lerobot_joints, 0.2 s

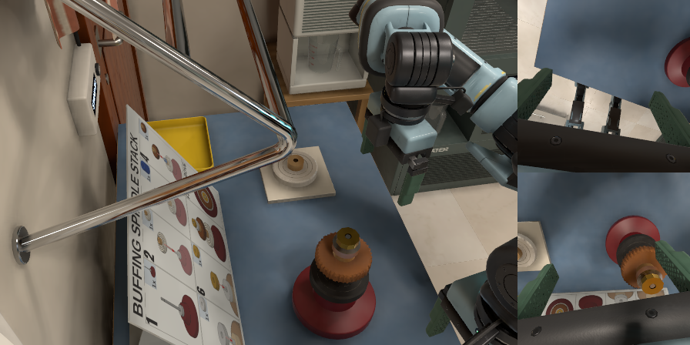R joints 154 63 -89 130 -57 104 -109, 340 -267 252, 0 0 -100, 0 100 0, 110. L joints 149 22 -87 100 -61 98 -100, 429 58 276, 0 0 -100, 0 -100 0, 110. Torso joints 361. Base. Camera 731 188 828, -25 -65 -72, -94 34 2
{"right_j1.pos": 154.5, "right_j2.pos": 63.4, "right_j3.pos": -88.7, "right_j4.pos": 129.7, "right_j5.pos": -57.3, "right_j6.pos": 103.8, "right_j7.pos": -109.4, "right_grip.pos": 100, "left_j1.pos": 149.0, "left_j2.pos": 22.3, "left_j3.pos": -87.4, "left_j4.pos": 99.9, "left_j5.pos": -61.3, "left_j6.pos": 98.2, "left_j7.pos": -99.7, "left_grip.pos": 100, "t1.pos": 360.8, "forward.pos": 0.0, "left.pos": 0.0, "turn_left.pos": 0.0}

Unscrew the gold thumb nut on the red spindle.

{"right_j1.pos": 154.7, "right_j2.pos": 60.3, "right_j3.pos": -89.3, "right_j4.pos": 126.4, "right_j5.pos": -57.5, "right_j6.pos": 103.6, "right_j7.pos": -101.7, "right_grip.pos": 64, "left_j1.pos": 149.0, "left_j2.pos": 22.4, "left_j3.pos": -87.4, "left_j4.pos": 99.9, "left_j5.pos": -61.3, "left_j6.pos": 98.2, "left_j7.pos": -99.7, "left_grip.pos": 100, "t1.pos": 360.8, "forward.pos": -0.2, "left.pos": 0.0, "turn_left.pos": 0.0}
